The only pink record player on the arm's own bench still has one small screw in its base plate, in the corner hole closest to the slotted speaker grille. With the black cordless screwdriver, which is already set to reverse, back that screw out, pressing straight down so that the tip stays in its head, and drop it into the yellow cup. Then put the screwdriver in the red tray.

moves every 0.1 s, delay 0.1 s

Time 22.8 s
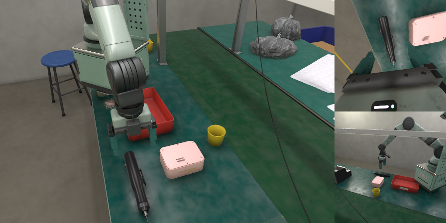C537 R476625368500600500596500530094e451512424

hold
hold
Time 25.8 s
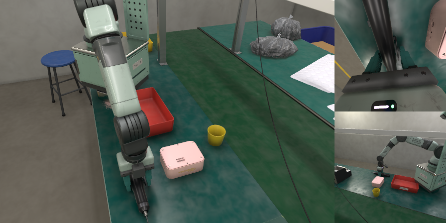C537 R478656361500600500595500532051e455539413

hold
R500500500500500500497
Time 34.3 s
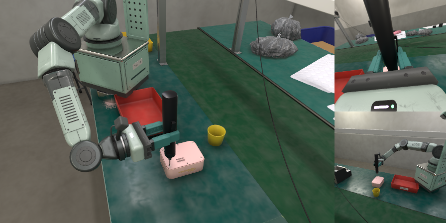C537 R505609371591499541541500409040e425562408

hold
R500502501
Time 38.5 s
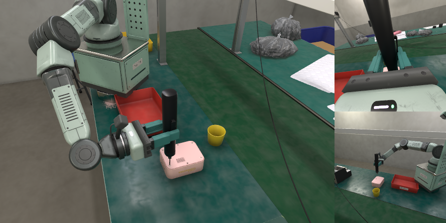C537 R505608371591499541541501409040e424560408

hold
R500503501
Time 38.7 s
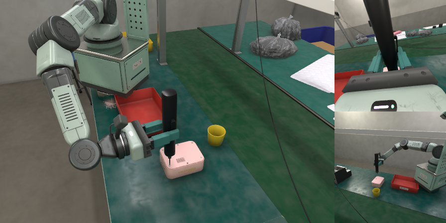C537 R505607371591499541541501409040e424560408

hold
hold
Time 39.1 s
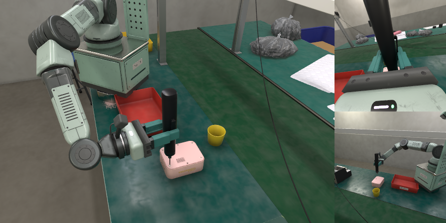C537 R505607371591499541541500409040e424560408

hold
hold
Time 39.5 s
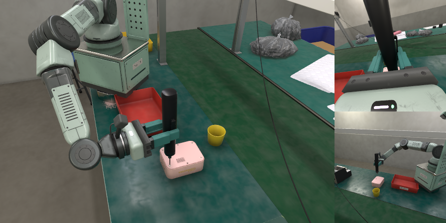C537 R505607371591499541541500409040e424560408

hold
hold
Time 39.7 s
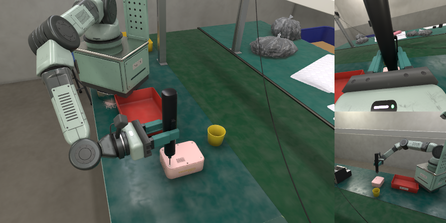C537 R505607371591499541541500409040e424560408

hold
hold
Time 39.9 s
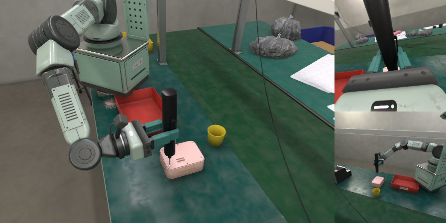C537 R505607371591499541541500409040e424560408

hold
R500502501
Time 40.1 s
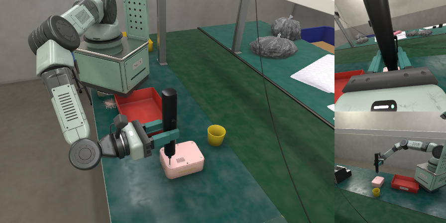C537 R505607371591499541541500409040e424560408

R501501501
R501500500
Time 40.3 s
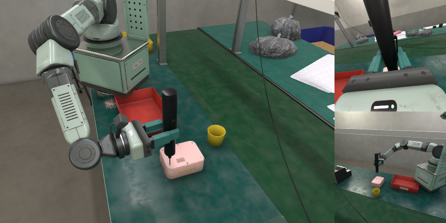C537 R505607371591499541541501409040e424560408

R501498500
R500495500
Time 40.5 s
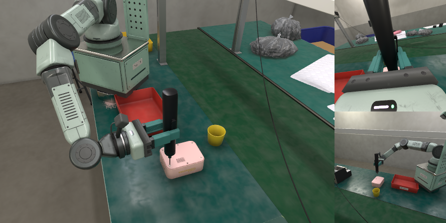C537 R505607371591500541541501409040e424560408

R500492500
R500491500
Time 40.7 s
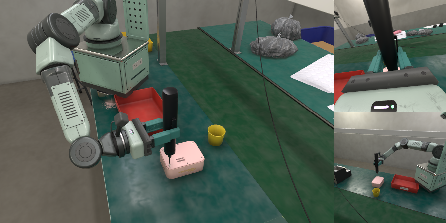C537 R505606372591500541541501409040e424559408

R500492500
R500495500
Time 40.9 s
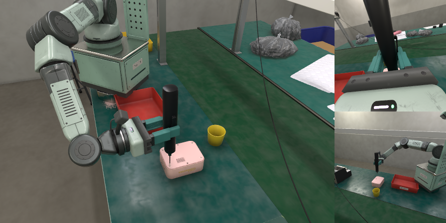C537 R505604372591500541541501409040e424557408

hold
hold
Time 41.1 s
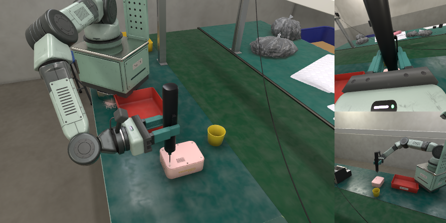C537 R505604372591500541541501409040e424557408

hold
hold
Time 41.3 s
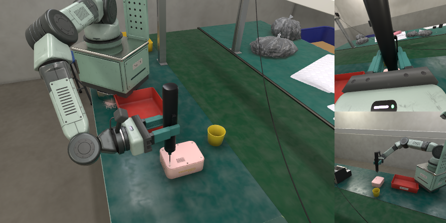C537 R505604372591500541541501409040e424556408

hold
hold
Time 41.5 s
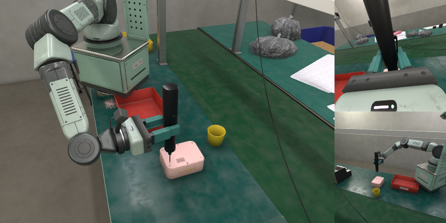C537 R505604372591500541541501409040e424556408

hold
R500499500500500500508
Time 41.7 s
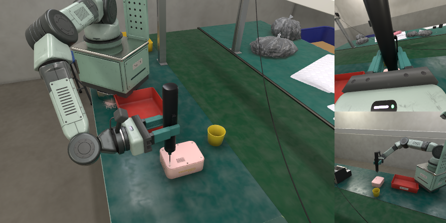C537 R505604372591500541541501409040e424556408

hold
hold
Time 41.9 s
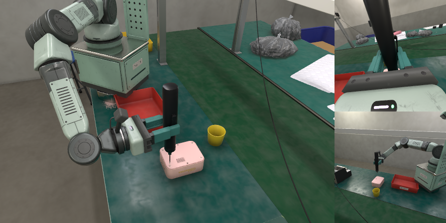C537 R505604372591500541541501409040e424556408

R500500500500500500508
hold
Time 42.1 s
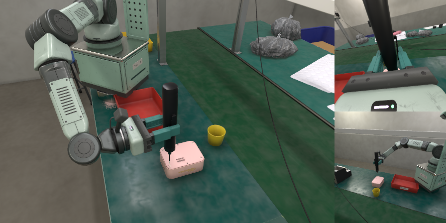C537 R505604372591500541541501409042e424556408

hold
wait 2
R504487503500499500500
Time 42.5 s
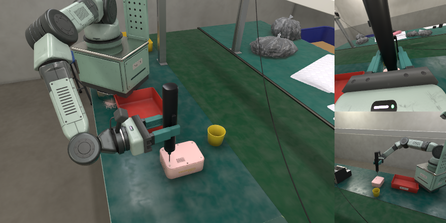C537 R505604372591500541541501409042e424556408

R509477508500498500500
R521479519500496500500
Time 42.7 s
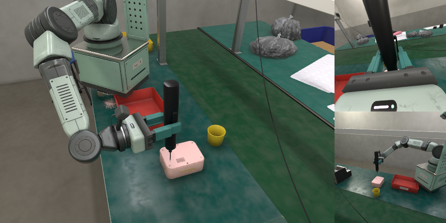C537 R507600373591500542542501409042e424555408

R531489529500494500500
R537496534500493500500
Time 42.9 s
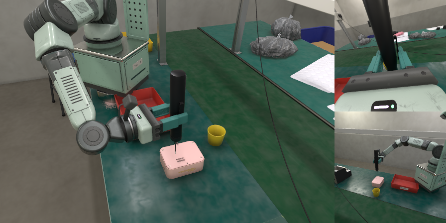C537 R512597377589500545545501411042e425550409

R537499534500493499500
R538499535501493499500
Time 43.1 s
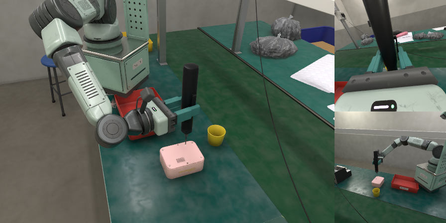C537 R520596385587500550550501413042e429548409

R537499534501493500500
R536500534500493500500
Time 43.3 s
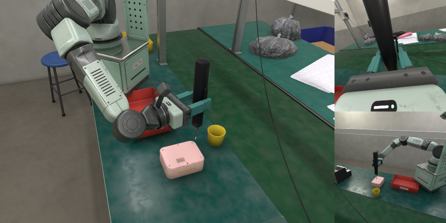C537 R528596393584500554554501416042e434547409

R535502531500493500500
R530505527500495500500
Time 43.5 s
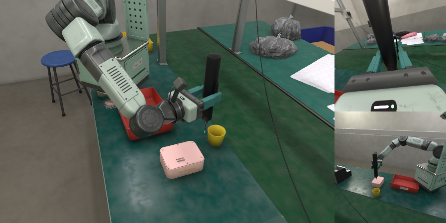C537 R536596400581500559559501419042e439547409

R526507523500497500500
R519507517500498500500
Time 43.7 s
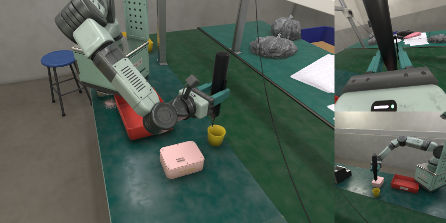C537 R543598406579500561561501421042e445548409

R513506512500498500500
R507503506
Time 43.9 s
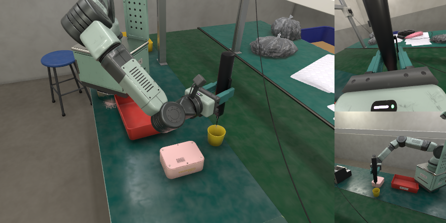C537 R547599409578500563563501422042e448549409

hold
hold
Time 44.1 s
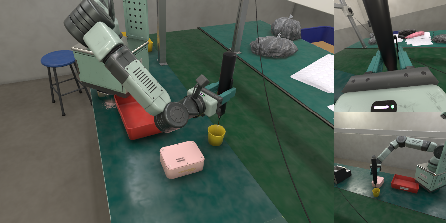C537 R548600410577500563563501423042e450550410

hold
R500512499
R501525499
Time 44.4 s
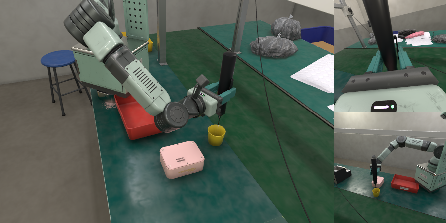C537 R548600410578500563563501422042e450550410

R502531500
R502529499
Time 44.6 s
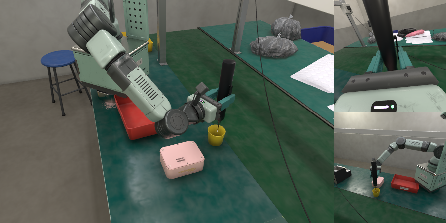C537 R548607410578500563563501422042e451554409

R501524499
R500516500
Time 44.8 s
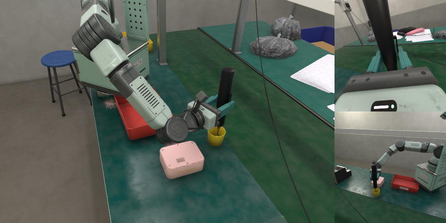C537 R549613410577500563563501423042e452560409

R498510501
R496506502
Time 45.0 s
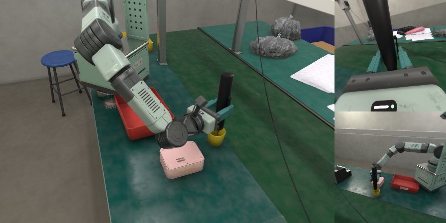C537 R549616410578500563563501422042e453563409

R494503503
R493503504
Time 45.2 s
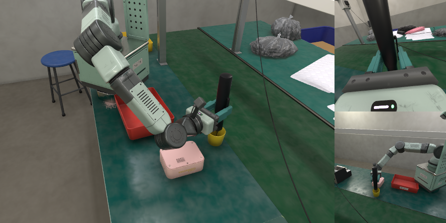C537 R548617410578500563563501422042e453564409

R495499502
R498493501
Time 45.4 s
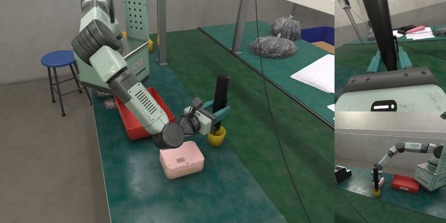C537 R546618411578500563563501422042e451563409

R500484500
R501476499
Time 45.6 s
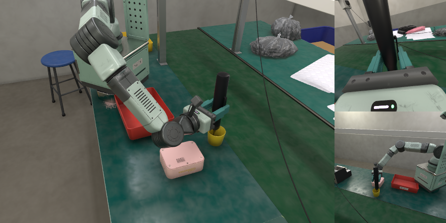C537 R546616411578500563563501422042e451562409

R502469499
R502468499
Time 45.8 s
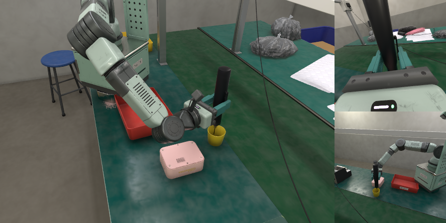C537 R546610411578500563563501422042e450558409

R502472499
R501479499
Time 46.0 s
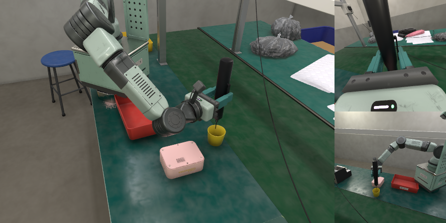C537 R547603411578500563563501422042e449553409

R501488500
hold
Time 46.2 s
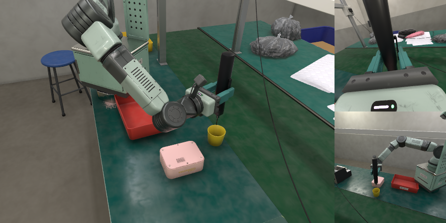C537 R547599410578500563563501422042e448549409

R500499500
hold
R499499501499500500500
